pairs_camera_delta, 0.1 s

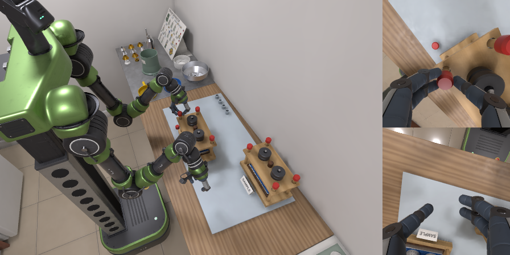R 31 244 969, 4 65 76, -66 -55 51, 42, tips 0 -30 146, 12 29 146, -12 29 146. L -61 -83 1243, 1 65 76, 94 25 -23, 18, tips 0 18 145, 12 -16 147, -12 -18 147. Base. Camera 1085, -4 -65 -76

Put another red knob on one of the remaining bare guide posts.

R: position x=+0 y=+0 z=+0 grip=+1 thumb thumb_x=+0 thumb_y=+0 thumb_z=+0 index index_x=+0 index_y=+0 index_z=+0 middle middle_x=+0 middle_y=+0 middle_z=+0 | L: position x=+0 y=-1 z=-1 grip=+3 thumb thumb_x=+0 thumb_y=+2 thumb_z=+0 index index_x=+0 index_y=-3 index_z=+0 middle middle_x=+0 middle_y=-3 middle_z=+0 | base forward=+0 left=+0 turn_left=+0.0
